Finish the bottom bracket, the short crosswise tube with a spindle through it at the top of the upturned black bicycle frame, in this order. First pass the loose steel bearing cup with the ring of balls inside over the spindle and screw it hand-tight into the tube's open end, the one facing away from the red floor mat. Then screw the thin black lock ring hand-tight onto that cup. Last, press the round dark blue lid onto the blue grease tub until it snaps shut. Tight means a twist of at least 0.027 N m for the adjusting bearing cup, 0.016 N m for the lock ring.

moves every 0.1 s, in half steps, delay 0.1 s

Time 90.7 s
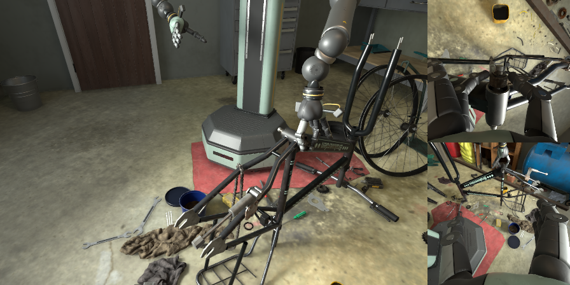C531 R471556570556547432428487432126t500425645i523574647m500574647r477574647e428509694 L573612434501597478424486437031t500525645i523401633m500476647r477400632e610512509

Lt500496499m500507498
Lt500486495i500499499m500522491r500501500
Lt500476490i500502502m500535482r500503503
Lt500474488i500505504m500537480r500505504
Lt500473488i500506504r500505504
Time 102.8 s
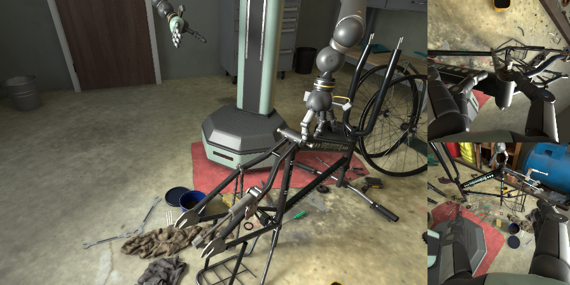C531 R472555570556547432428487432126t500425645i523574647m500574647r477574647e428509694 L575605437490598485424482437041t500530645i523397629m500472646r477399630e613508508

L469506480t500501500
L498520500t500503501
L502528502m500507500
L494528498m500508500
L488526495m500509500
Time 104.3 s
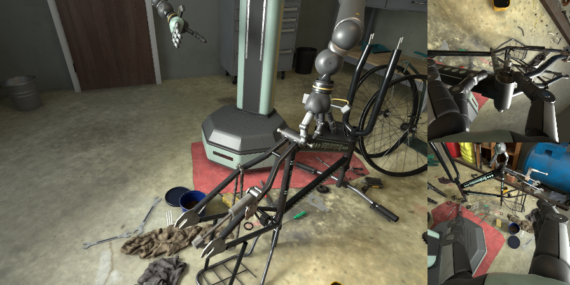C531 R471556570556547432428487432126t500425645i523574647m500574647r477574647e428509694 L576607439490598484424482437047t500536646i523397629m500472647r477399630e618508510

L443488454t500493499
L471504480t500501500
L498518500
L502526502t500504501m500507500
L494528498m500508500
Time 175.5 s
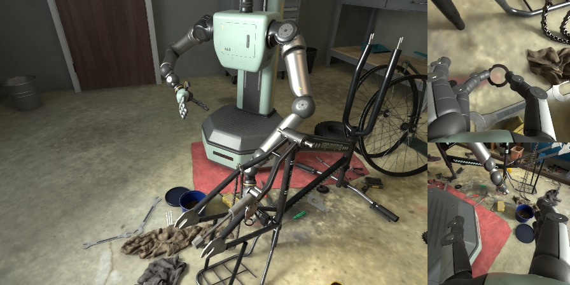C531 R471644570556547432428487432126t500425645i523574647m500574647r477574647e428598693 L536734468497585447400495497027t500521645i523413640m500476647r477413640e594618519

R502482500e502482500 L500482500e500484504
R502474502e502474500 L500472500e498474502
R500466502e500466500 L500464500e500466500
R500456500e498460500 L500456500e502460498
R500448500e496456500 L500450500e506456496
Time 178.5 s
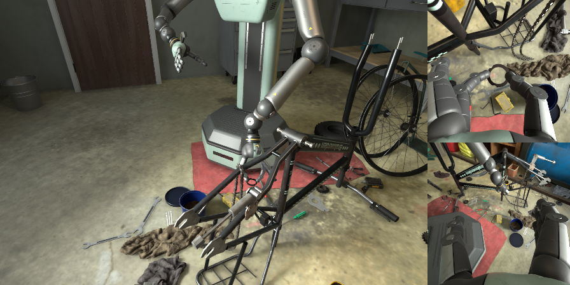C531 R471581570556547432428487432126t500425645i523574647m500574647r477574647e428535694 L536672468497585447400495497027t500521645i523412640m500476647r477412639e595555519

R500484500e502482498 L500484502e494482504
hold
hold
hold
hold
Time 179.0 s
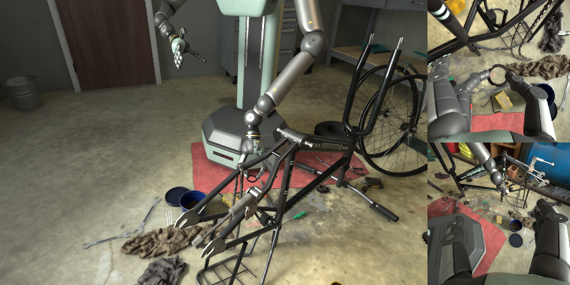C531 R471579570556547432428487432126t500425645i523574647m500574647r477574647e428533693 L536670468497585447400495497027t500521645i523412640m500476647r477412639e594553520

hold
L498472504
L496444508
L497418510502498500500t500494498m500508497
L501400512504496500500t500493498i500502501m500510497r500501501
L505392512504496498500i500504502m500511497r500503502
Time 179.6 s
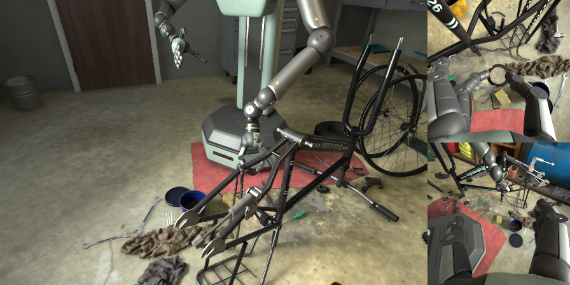C531 R471579570556547432428487432126t500425645i523574647m500574647r477574647e428533693 L535656470498585448400495496027t500521645i523412640m500476647r477412639e604547516

L509390515506494498500t500492497i500506503m500513496r500504503
L509388515506494498500t500491497i500506503m500514496r500505503
L509390513506494498500t500490497i500506503m500515495r500506503
L511392513506494496500r500506503e503512512
L511400511506494496500e482512503
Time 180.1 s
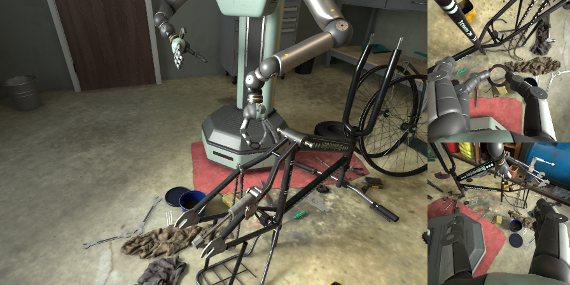C531 R471579570556547432428487432126t500425645i523574647m500574647r477574647e428533693 L537626473501588452400496491027t500521645i523420644m500476647r477418643e613543516

L508422508504494498500i500502501e473490478
R500498502 L502446506e473456454
L502460504504498498500e476420434
L506464504504498498500e478408437
L510466505504496498500e481418451
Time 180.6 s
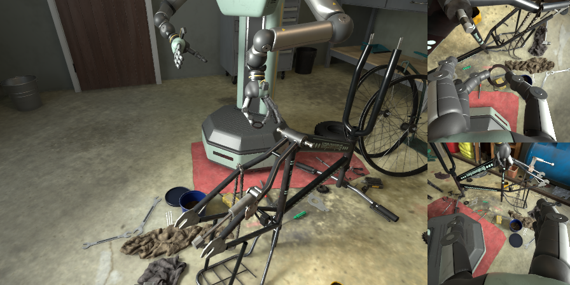C531 R471579570556547432428487432126t500425645i523574647m500574647r477574647e428532694 L538609475503589454401497488027t500521645i523422645m500476647r477422645e608529504

L510464505504496498500m500514496r500501500e482426461
L518444497506494502500e504420470
L531420488510490509500t500493498m500510497e537408482
L546428471513488519500i500498499r500497499e576414507
L557452451514486527500t500492498m500512497e608438533
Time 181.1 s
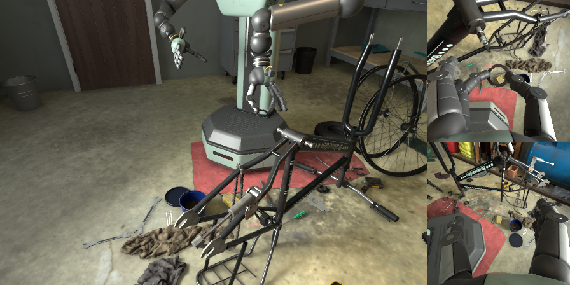C531 R471579570556547432428487432126t500425645i523574647m500574647r477574647e428532694 L543594473502591459402494482027t500520645i523422645m500476647r477423645e615506499

L564478440516484533500i500499500r500499500e611464551
L562494436514486535500e597478556
L564502434512486535500t500492497m500513496
L564502432510486535500t500491497i500502501m500515495r500501500
L564500432510486535500
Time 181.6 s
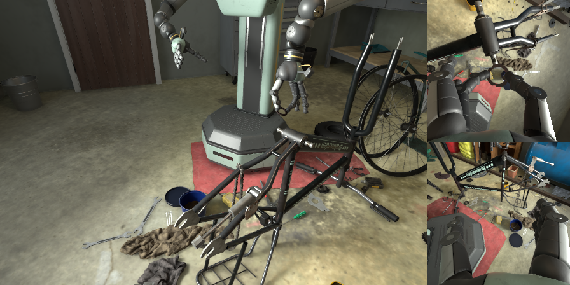C531 R471579570556547432428487432126t500425645i523574647m500574647r477574647e428532694 L560591457479593470411469465026t500520645i523421645m500476647r477421645e639499512

L564502434512486533500r500501500
L562504438512488533500t500492497m500512496
L560506439512488535500t500494498i500499499m500510497r500499500
L553514447510492535500i500498499r500497499
L543526456510502535500t500495498i500495497m500509497r500495498
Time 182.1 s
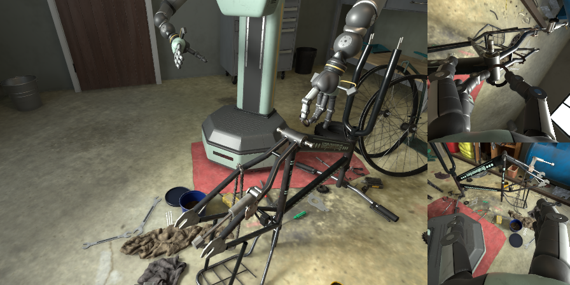C531 R471579570556547432428487432126t500425645i523574647m500574647r477574647e428532693 L576592439454585477430448450026t500520645i523422645m500476647r477421645e644499516

L530538470508510535500i500495497r500495498
L519546479506516534500i500494497m500508497r500495497
L515548487504518532500m500508498r500496498
L511542489504516528500i500496498r500497498
L508528494503512518500r500497498
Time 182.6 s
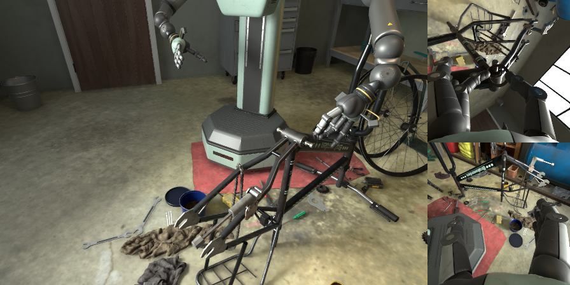C531 R471579570556547432428487432126t500425645i523574647m500574647r477574647e428532693 L582603433427568489443432454027t500520645i523414641m500476647r477414641e630513509

Li500498499
hold
hold
L494504498
L486510493500500502500
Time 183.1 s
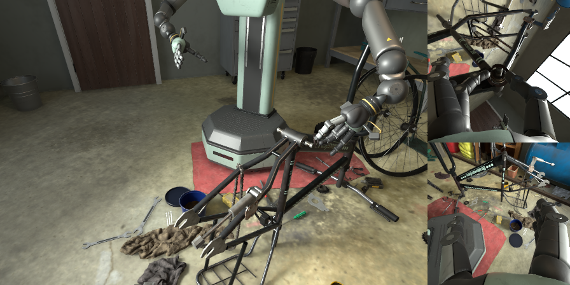C531 R471579570556547432428487432126t500425645i523574647m500574647r477574647e428532694 L583606432423564493445429455027t500520645i523412640m500476647r477412640e626516507

L482512493
L484510497502502502500
L486506503504504502500
L485502509504506504500
L492500508504504502500
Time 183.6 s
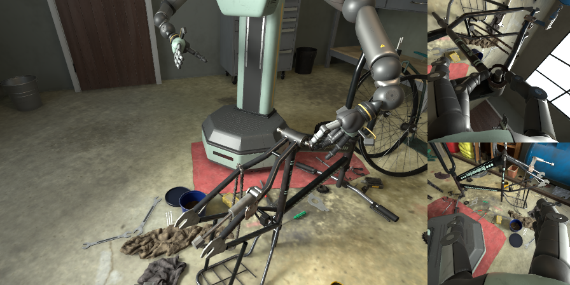C531 R471579570556547432428487432126t500425645i523574647m500574647r477574647e428532694 L578609431422562496446429455027t500520645i523412640m500476647r477412640e619519505

L498498504
hold
hold
L500496504500502500500
L500496508500502502500
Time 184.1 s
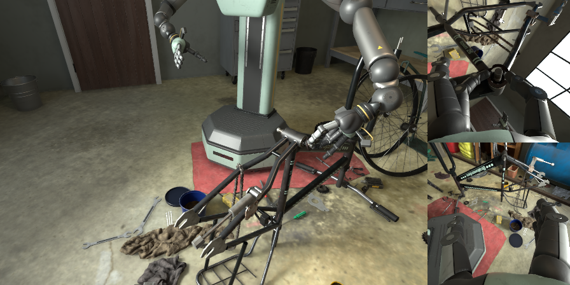C531 R471579570556547432428487432126t500425645i523574647m500574647r477574647e428532694 L578609432421562498446429455027t500520645i523412640m500476647r477412640e618520504

L498496508502502502500
L498498508502502502500
L496498506502502502500
L498498506
L496498504500502500500
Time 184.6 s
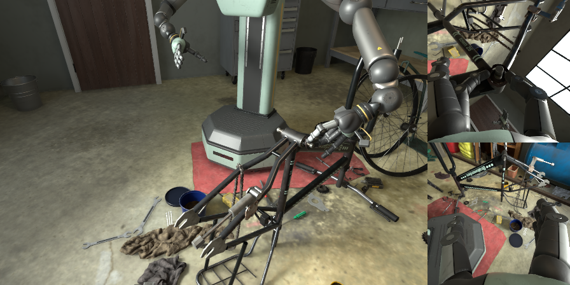C531 R471579570556547432428487432126t500425645i523574647m500574647r477574647e428532694 L577609433420560500446429455027t500520645i523412640m500476647r477412640e618520504

L496498504
L496498504
L496500506
hold
L498500504
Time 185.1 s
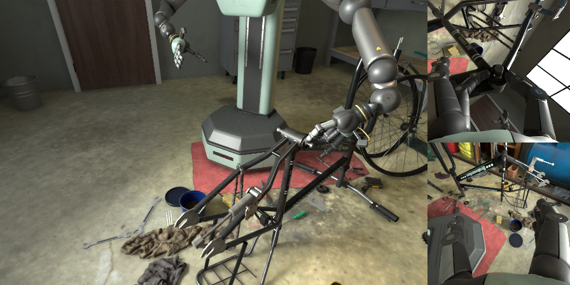C531 R471579570556547432428487432126t500425645i523574647m500574647r477574647e428532694 L576609434420560501446429455027t500521645i523412640m500476647r477412640e618520504

Lt500494498i500501500m500509497
Lt500493498i500503501m500510497r500502502
Lt500492497i500505503m500512496r500505503
Lt500491497i500505503m500513496r500507504
Lt500490497i500505503m500515495r500505502
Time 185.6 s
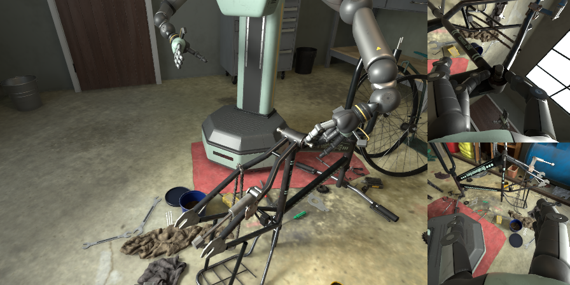C531 R471579570556547432428487432126t500425645i523574647m500574647r477574647e428532694 L576609434420560501446429455027t500521645i523415642m500476647r477415642e618520504

L498500506492496506500i500505502r500504502
L498502508481492511500i500504502r500504502
L498500508477490513500
L498500508479490511500
L498498506488494507500
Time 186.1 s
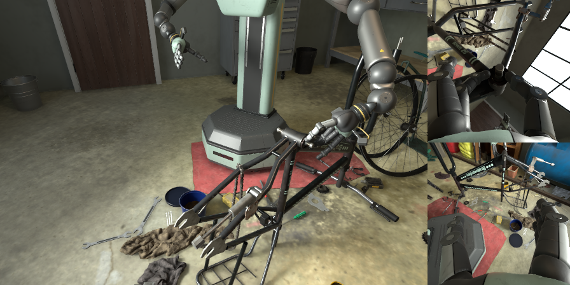C531 R471579570556547432428487432126t500425645i523574647m500574647r477574647e428532694 L576609435416553487455419462027t500521645i523421645m500477647r477421645e630522512

hold
hold
L496498502
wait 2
Lt500496498i500494497m500508497r500494497
Lt500508499i500486492m500497499r500486492
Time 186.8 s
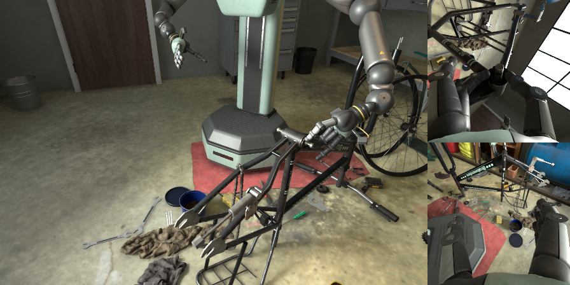C531 R471579570556547432428487432126t500425645i523574647m500574647r477574647e428532693 L576609435416552485456418463027t500521645i523421645m500476647r477422645e631522513

Lt500516500i500482489m500489500r500482489
Lt500518500i500484489m500487500r500483489
L498496502t500517500i500488491r500488491
Lt500508500m500495500r500493494
Lt500502500
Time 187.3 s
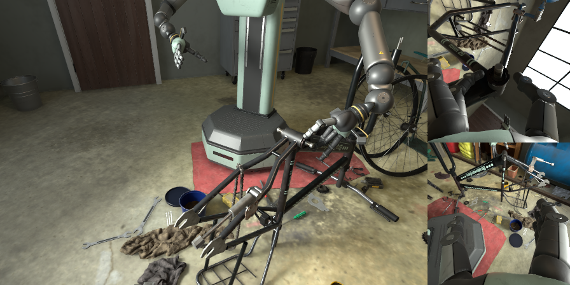C531 R471579570556547432428487432126t500425645i523574647m500574647r477574647e428532694 L576609435416552485456418463057t500539645i523399631m500464646r477399631e631522513

Li500498498r500498498
Li500499499
L500498502500500496500t500499500
L496496500503494482500
L494494500508486466500
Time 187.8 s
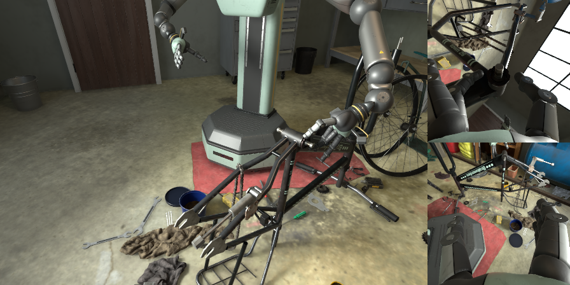C531 R471579570556547432428487432126t500425645i523574647m500574647r477574647e428532694 L575609435419556484452421461056t500538645i523398629m500464646r477398629e632520513

L494496500511484457500
L492498502513484455500
L492498500513482453500
L492498500513482451500
L490496503511486451500
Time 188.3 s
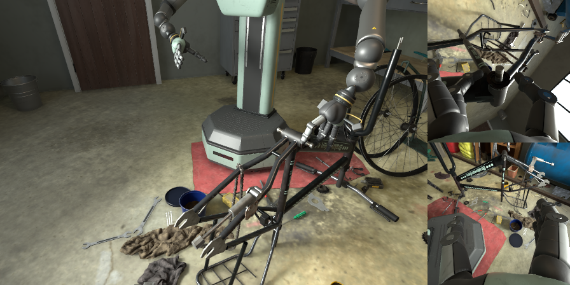C531 R471579570556547432428487432126t500425645i523574647m500574647r477574647e428532694 L574610434449584482434448446056t500538645i523398629m500464646r477398629e634511511

L486496507509488450500
L487496509507490452500
L487498509504494460500
L492498506501496476500
hold
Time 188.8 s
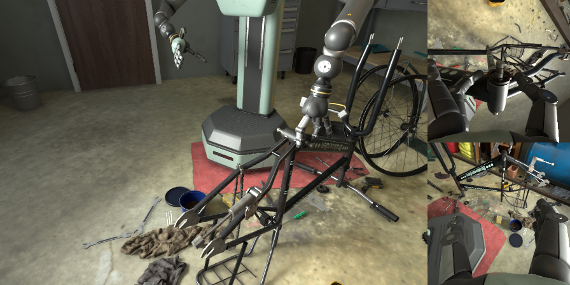C531 R471579570556547432428487432126t500425645i523574647m500574647r477574647e428532694 L572609436489598484424481437056t500538645i523398629m500464646r477398629e621510502

L500498502
hold
L498498500
hold
L506508506
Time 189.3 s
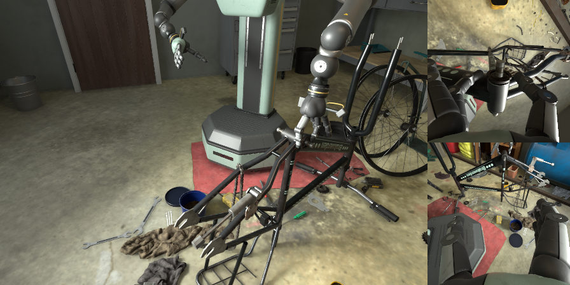C531 R471579570556547432428487432126t500425645i523574647m500574647r477574647e428532694 L572609436489598484424482437056t500538645i523398629m500464646r477398629e620510502

L517528515
L519524515502500498500
L510496509
L504472504500500500500t500496500
L508462506t500494500
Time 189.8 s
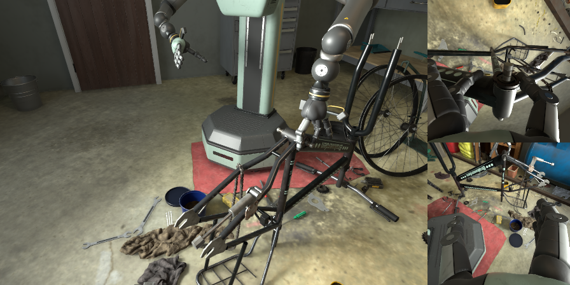C531 R471579570556547432428487432126t500425645i523574647m500574647r477574647e428532694 L574611438490598485424482437060t500542645i523398629m500464646r477398629e622510503

L515464513
L523470519t500493499
L498476500t500492499
L446476457t500491499
L433486446t500495500
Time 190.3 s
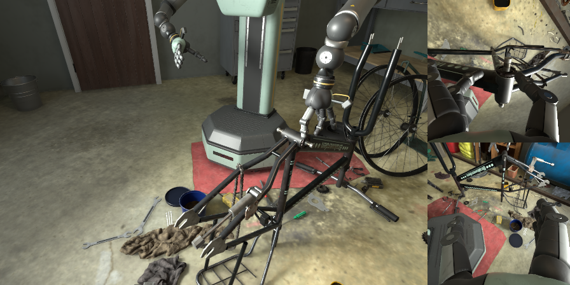C531 R472579570556547432428487432126t500425645i523574647m500574647r477574647e428532694 L572603436489598485424482437054t500536645i523398629m500464646r477398629e621508502

L469506478t500501500
L502522502m500505500
L506532506t500503500m500508500
L496534500m500510500
R500500500 L490534495m500511500
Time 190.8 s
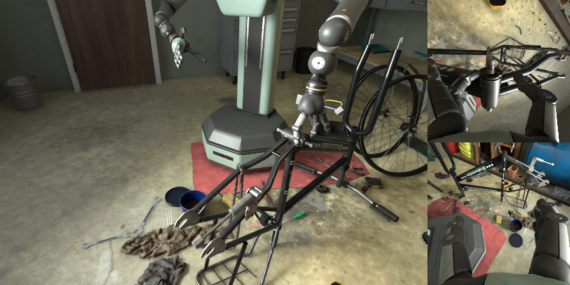C531 R471579570556547432428487432126t500425645i523574647m500574647r477574647e428532694 L569608434490598486424483437062t500537645i523398629m500457646r477398629e616511500

L506530508m500513500
L536526532m500514499
L544512537m500511499
L523486519m500499500
L508470506m500495501
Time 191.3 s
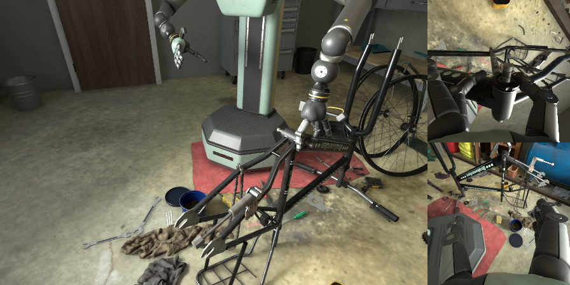C531 R471579570556547432428487432126t500425645i523574647m500574647r477574647e428532694 L574612438490598485424482437054t500542645i523398629m500470646r477398629e622511503

L506464506t500495500m500494501
L515464513t500494500
L523468519t500493500m500498500
L498472498
L447474455t500492500
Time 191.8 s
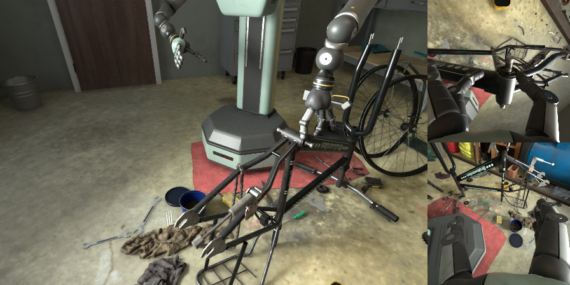C531 R472579570556547432428487432126t500425645i523574647m500574647r477574647e428532693 L577605440490598485424482437058t500541645i523398629m500464647r477398629e627508505

L431486446t500496500
L467506478t500501500
L502522504
L508534506m500509500
L498536500m500510500
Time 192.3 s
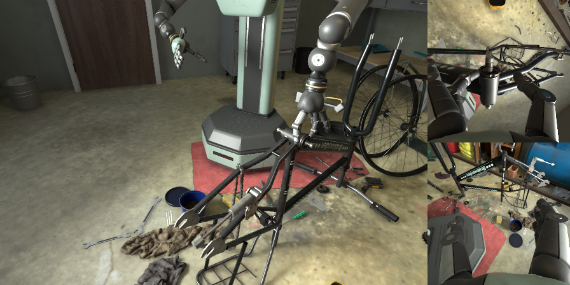C531 R471579570556547432428487432126t500425645i523574647m500574647r477574647e428532694 L569606434490598486424483437062t500537645i523398629m500457647r477398629e617510501

L490534495m500512500
L506530506m500514500
L534526530m500515499
L542510537m500511499
L525488522m500499500
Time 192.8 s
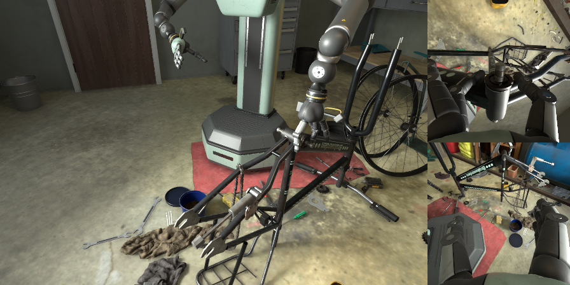C531 R471579570556547432428487432126t500425645i523574647m500574647r477574647e428532694 L573614437490598485424483437050t500537645i523398629m500469646r477398629e618513502

L508470508m500495500
L508462506m500494500
L515464513t500495499m500496500
L525470520t500494499
L498474498t500493499
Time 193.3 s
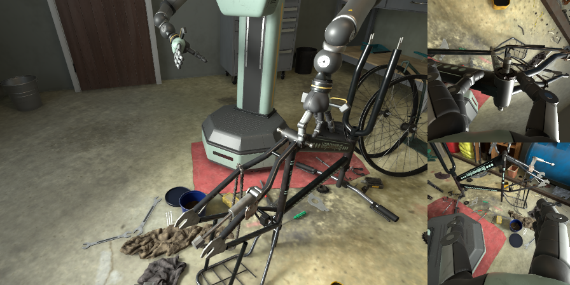C531 R471579570556547432428487432126t500425645i523574647m500574647r477574647e428532693 L576605440489598484424482437059t500542645i523398629m500465646r477398629e627508505

L447476455t500492499e432500464
L433486446
L471506480t500500501
L502522504t500502500
L508532506m500509500
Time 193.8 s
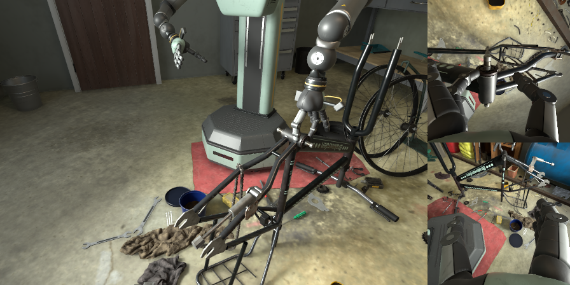C531 R471579570556547432428487432126t500425645i523574647m500574647r477574647e428532693 L568603433490598486424483437060t500536645i523398629m500457646r477398629e616509500

L500534502m500509500
L492534496t500501500m500511500
L492526496m500512500
Lm500514500
Lm500514499
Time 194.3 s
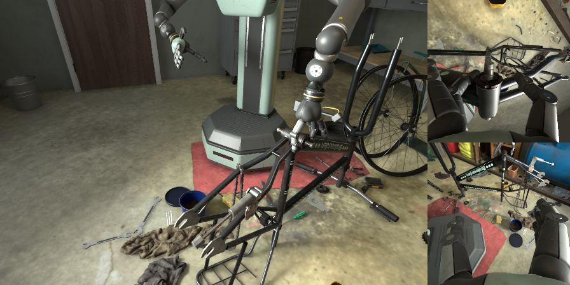C531 R471579570556547432428487432126t500425645i523574647m500574647r477574647e428532693 L568612433490598485424483437060t500538645i523398629m500459647r477398629e614512500

L496496500m500514499
Lm500514499
L509502511m500514498
L536512532m500515498
L542506537
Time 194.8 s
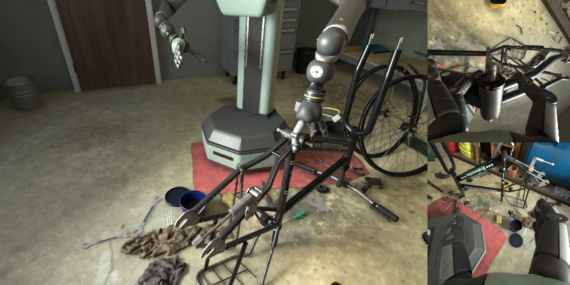C531 R471579570556547432428487432126t500425645i523574647m500574647r477574647e428532694 L571613436490598485424482437049t500538645i523398629m500471646r477398629e619512502

L525488522m500499500
L508472508m500492501
L508464508t500495500m500490501
L515464513
L523468517t500494500
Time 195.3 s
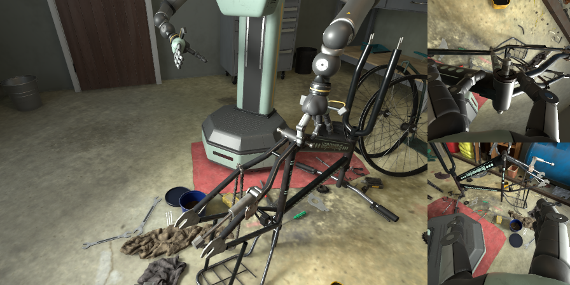C531 R471579570556547432428487432126t500425645i523574647m500574647r477574647e428532694 L574608439489598485424482437057t500541645i523398629m500466646r477398629e624510504

L498472498t500493499
L448474457
L433486446t500497499
L469506478t500501500
L504524504
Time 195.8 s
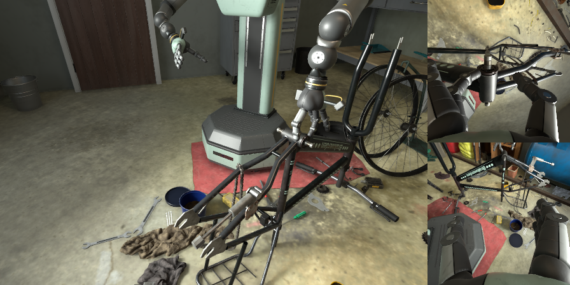C531 R471579570556547432428487432126t500425645i523574647m500574647r477574647e428532693 L568603433490598486424483437061t500536644i523398629m500457646r477398629e616509500

L508534506m500509501
L500536500m500510501
L490534495m500512500
L506530508m500514499
L536526530m500516499
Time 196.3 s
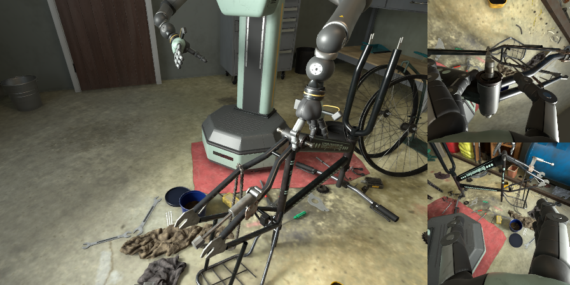C531 R471579570556547432428487432126t500425645i523574647m500574647r477574647e428532694 L569612434490598486424483437058t500537645i523398629m500461647r477398629e615513501

L544510537m500512499
L523486519m500499500
L508472508m500495500
L508464506m500494501
L515464513t500494500
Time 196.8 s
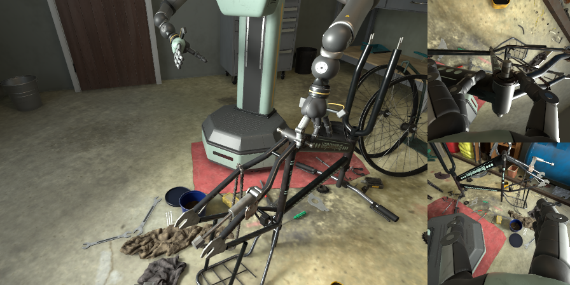C531 R471579570556547432428487432126t500425645i523574647m500574647r477574647e428532694 L574609438490598485424482437058t500542645i523398629m500466646r477398629e624510504

L523468519m500498500
L500472500t500493500
L448474457t500492500
L433486446t500496500
L471508480t500500499
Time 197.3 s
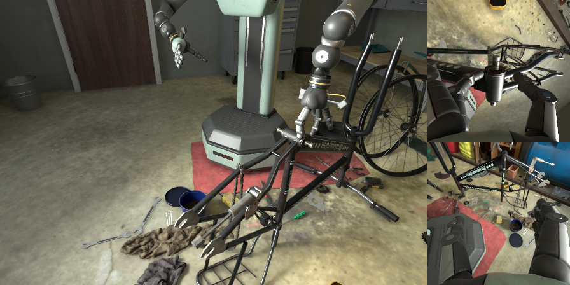C531 R471579570556547432428487432126t500425645i523574647m500574647r477574647e428532693 L568602433490598486424483437058t500536645i523398629m500460646r477398629e617509500

L502524502t500502500
L508534506m500509500
L500534500m500509500
L492532496m500510500
L506530506m500511500
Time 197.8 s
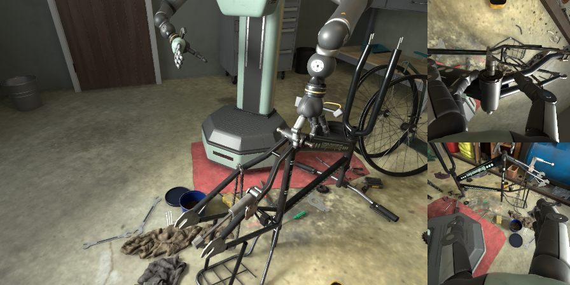C531 R471579570556547432428487432126t500425645i523574647m500574647r477574647e428532694 L569609434490598486424483437062t500537645i523398629m500458646r477398629e616511501

L534528530m500513500
L542512537m500510500
L523486519m500500501
L508470508m500496500
L506464508t500495499m500495500
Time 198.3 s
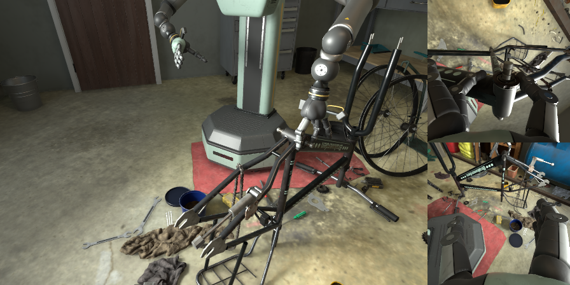C531 R471579570556547432428487432126t500425645i523574647m500574647r477574647e428532694 L574612438490598485424482437055t500542646i523398629m500469647r477398629e622512504

L513464513t500494499
L523468519t500494499m500498500
L498472498t500493499
L447476455
L431486446t500497500
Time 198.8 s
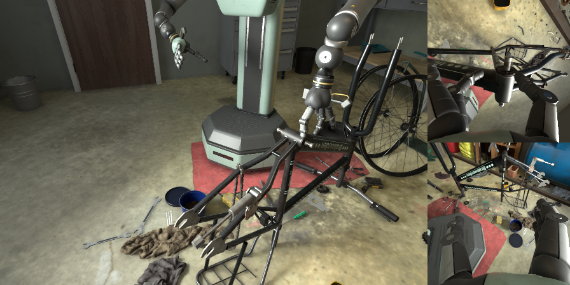C531 R472579570556547432428487432126t500425645i523574647m500574647r477574647e428532694 L571603436489598485424482437054t500536645i523398629m500464647r477398629e621509502

L471506480t500501500
L502522502
L508534506m500509500
L498536500m500510500
L492534496m500512499
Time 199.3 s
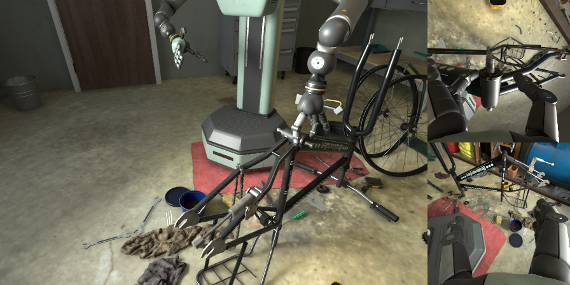C531 R471579570556547432428487432126t500425645i523574647m500574647r477574647e428532694 L569608434490599486424484437062t500537644i523398629m500456647r477398629e616512501

L490524495m500513499
L494508498m500515499
Lm500514499
Lm500514499
L496494498m500514498
